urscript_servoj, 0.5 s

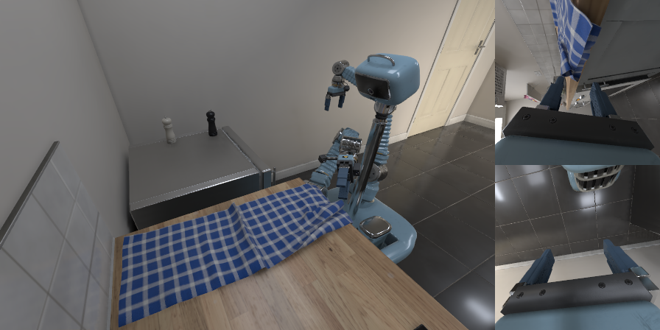R joints -12 12 16 64 -23 113 21, 425 -203 930, 0 0 -100, 0 100 0, 94. L joints 114 -83 -32 136 -20 30 74, -176 300 917, -64 73 -25, -2 -34 -94, 51. Torso joints 239. Camera -575 806 1405, 77 -33 -55, -41 -91 -4
servoj([-0.2046, 0.2022, 0.2869, 1.1102, -0.3973, 1.9796, 0.3588]) # right
rq_move(0) # right
servoj([1.9810, -1.4462, -0.5611, 2.3747, -0.3440, 0.5206, 1.2937]) # left
rq_move(116) # left
set_torso([0.239])

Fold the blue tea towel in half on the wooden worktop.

servoj([1.9711, -1.2801, -0.5135, 2.3624, -0.3369, 0.4503, 1.3259]) # left
rq_move(76) # left
